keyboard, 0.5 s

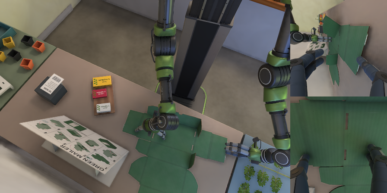R 37 1060 299, 1 100 -1, 98 -1 -21, 126, tips 0 -79 144, 12 74 147, -12 73 147. L 418 1011 203, -89 35 28, 34 94 -10, 77, tips 0 51 146, 12 -42 147, -12 -42 147. Base. Camera 1936, 1 90 44, 100 -1 0

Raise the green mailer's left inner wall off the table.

R> x5 thumb 0 3 0 L> a29 r39 w10 i1 j2 x11 thumb 0 -6 -1
